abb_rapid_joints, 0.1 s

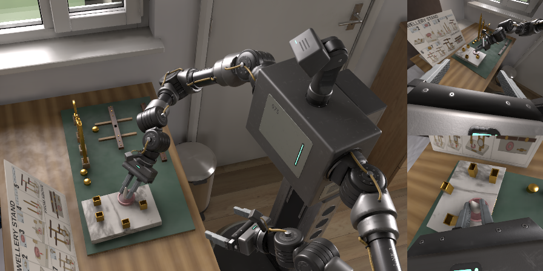R joints 26 44 -39 117 -46 -50 -98, 544 -234 80, 66 26 -70, 37 -93 1, 21. L joints 88 67 -79 144 -34 -4 -89, 416 141 357, 33 -83 -46, -94 -30 -13, 110. Torso joints 797. Base. Camera 886 645 1503, -38 -53 -76, -87 49 9
T_ROB_R: MoveAbsJ [26.1,44.4,-38.9,117.1,-46.4,-49.9,-97.6], vmax, fine, tool0;
T_ROB_R: g_MoveTo 20.8;
T_ROB_L: MoveAbsJ [87.9,66.8,-79.3,143.9,-34.0,-4.2,-88.6], vmax, fine, tool0;
T_ROB_L: g_MoveTo 110.0;
Set_torso [797.4];
Set_base [0.0,0.0,0.0];

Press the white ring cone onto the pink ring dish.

T_ROB_R: MoveAbsJ [25.6,44.3,-39.0,116.6,-45.3,-49.9,-98.7], vmax, fine, tool0;
T_ROB_R: g_MoveTo 1.4;
